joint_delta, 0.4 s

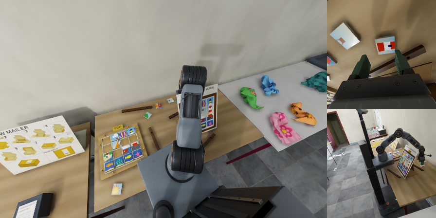R joints 36 50 89 0 41 -12, 474 -297 53, 0 0 -100, -41 -91 0, 62. Torso joints 584. Base. Camera 5 130 753, 53 -29 -80, -48 -88 0

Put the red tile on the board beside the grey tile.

R520529456497516489500 B500500500
